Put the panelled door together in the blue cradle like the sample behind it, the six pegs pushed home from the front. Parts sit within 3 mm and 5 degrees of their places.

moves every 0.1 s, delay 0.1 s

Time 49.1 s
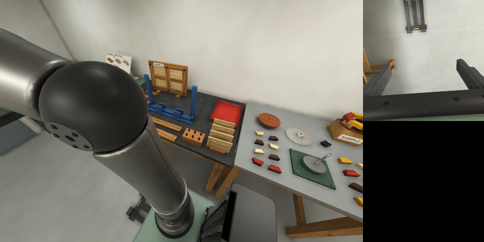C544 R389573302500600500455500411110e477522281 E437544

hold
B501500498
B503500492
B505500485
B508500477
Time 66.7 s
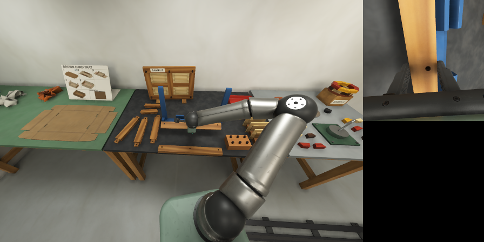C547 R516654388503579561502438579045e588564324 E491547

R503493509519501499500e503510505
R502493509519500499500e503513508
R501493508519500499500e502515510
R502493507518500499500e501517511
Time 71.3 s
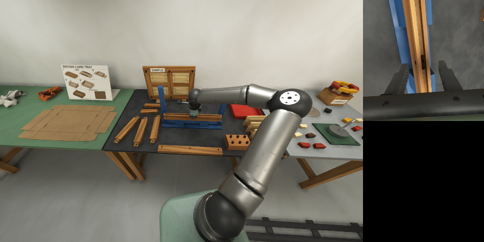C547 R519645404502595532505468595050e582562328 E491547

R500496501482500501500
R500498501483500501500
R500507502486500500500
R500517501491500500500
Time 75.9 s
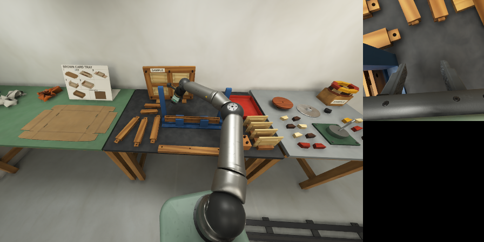C547 R474655441450585518530497595057e553601357 E491547

R457513531505507515500
R459513530505506515500
R464512526504505513500
R473509520503505510500
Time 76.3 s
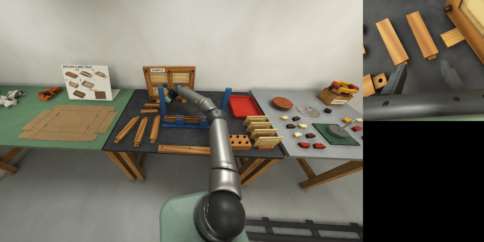C547 R457659453437572527538499592057e542612360 E491547

R483505512502503507500
R493502505
R499501502501501500500
hold
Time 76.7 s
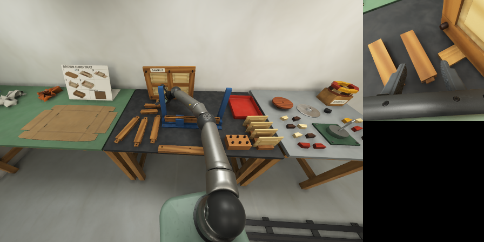C547 R449662459431565532542501591057e533618361 E491547

hold
R495508502
R490515504
R490519504
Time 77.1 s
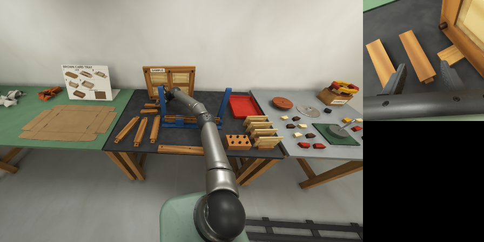C547 R447664460431565532543500590057e528621361 E491547

R495519503
R498518502
R499516500
R500509500
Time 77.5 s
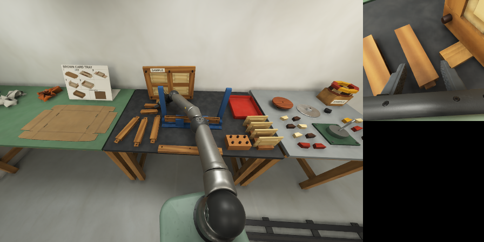C547 R445672461431565532543500590057e524624360 E491547

hold
hold
R500500500500500500460
R500500500500500500460
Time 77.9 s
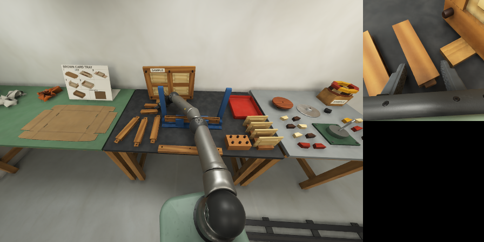C547 R445674461431565533543500590055e523626360 E491547

R500500500500500500490
R500500500500500500490
R500500500500500500490
R500500500500500500490
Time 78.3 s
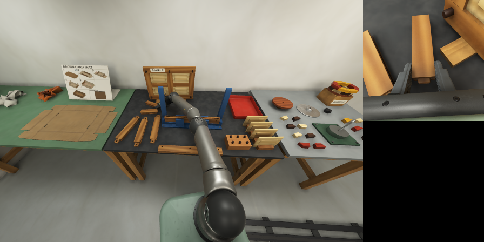C547 R445674461431565532543500591036e523626360 E491547

hold
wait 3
R500486500
R502472499
R513462495501500500500
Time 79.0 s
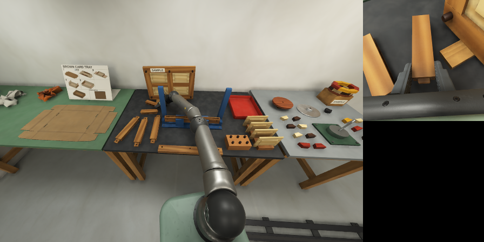C547 R445670461431565533543500590036e524625360 E491547

R526461490
R536463485501500501500
R540468481501499501500
R542470480501499500500
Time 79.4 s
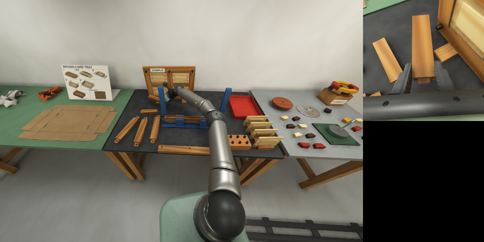C547 R457654455431564534543498590036e544614360 E491547

R542471480501499500500
R542474478501499500500
R544477476501499500500
R544480473
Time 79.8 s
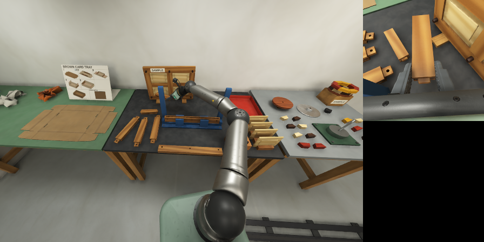C547 R476642446431564535542496591036e567605354 E491547

R543484471501500500500
R543488469501500499500
R544491467
R542496465
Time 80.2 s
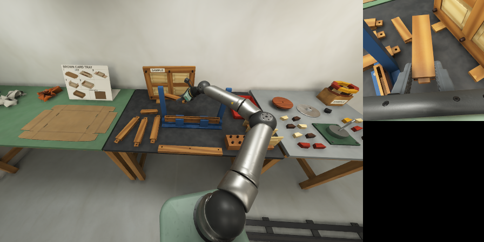C547 R498635431432564536542494590036e593597338 E491547

R541500463500499500500
R539504462
R537508462499499500500
R535511460
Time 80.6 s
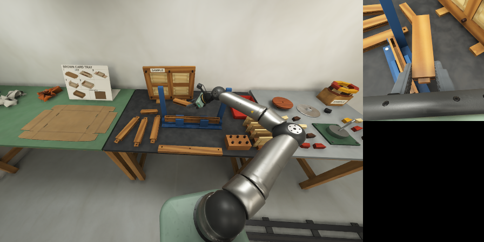C547 R514636416432564535542494591036e605597325 E491547

R534514459499499500500
R531517459498499500500
R529520460498500501500
R527523459
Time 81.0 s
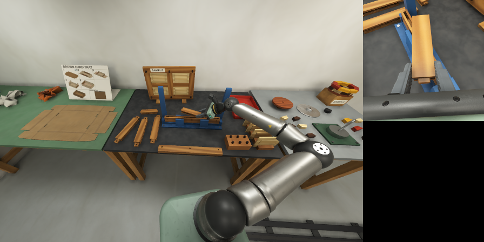C547 R530644396432565534541496591036e621603301 E491547

R526526459499500501500
R524527459498500501500
R522528460
R518530465498499500500
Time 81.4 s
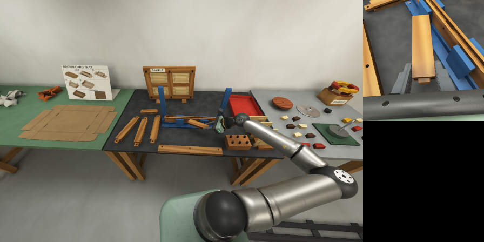C547 R540655379431565533542498591036e626609285 E491547

R515531473
R508530485499500501500
R503527495
R501522500
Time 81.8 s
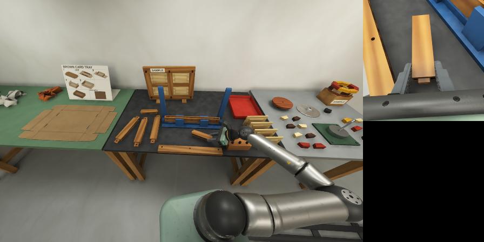C547 R545668370430564532542500591036e628617272 E491547

R500515500
R500507500
hold
hold
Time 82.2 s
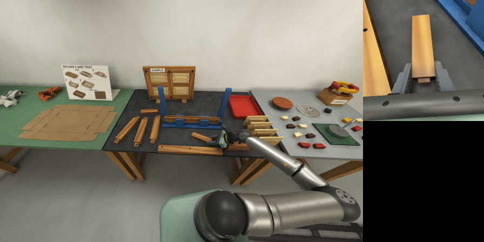C547 R545674370431565532542500591036e628621272 E491547

hold
hold
R500500500500500500517
hold
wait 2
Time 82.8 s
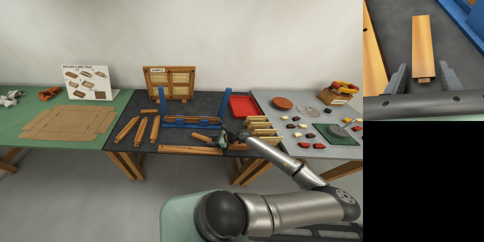C547 R545674370431565532542500591053e628621272 E491547

R500492500
R500478500
R494474501501497498500
R484480504503492495500
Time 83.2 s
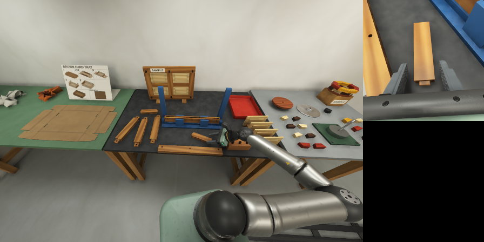C547 R545668370431565531541500591053e628618272 E491547

R476488507505488492500
R473494506506486491500
R473497506506486491511
R473498507506486491500
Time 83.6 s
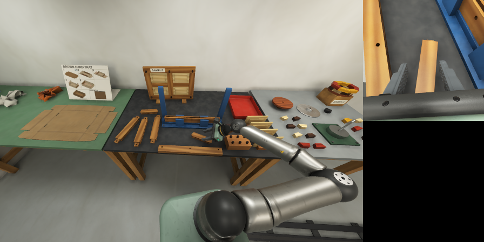C547 R533663372435572523520487597062e626609288 E491547

R473498507506486491500
R473498507506486491500
R473497507505486491500
R473497507505486491500
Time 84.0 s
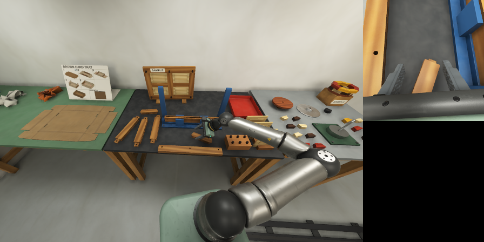C547 R522662375440578517499478598064e621604300 E491547

R473498507506486491500
R474498508506486491500
R474498508506485491500
R474497507506486491500
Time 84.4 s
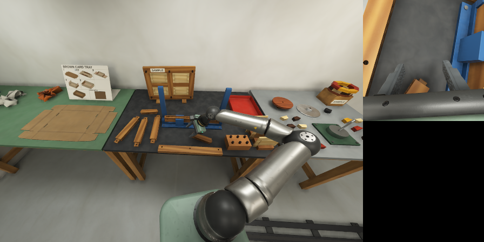C547 R509661379450586511470471591064e610596319 E491547

R474497507506486491500
R474497508506486491500
R474498508506486491500
R473498508506486490500
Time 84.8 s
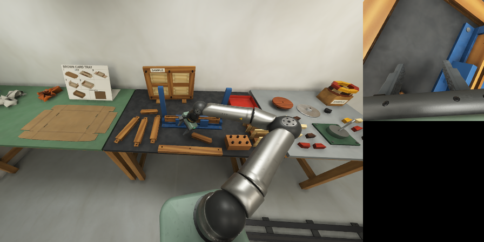C547 R498660382459591509450469581064e600592329 E491547

R473497508506486490500e468492525
R474497509506486491500
R475497508505486491500
R474497508506486491500
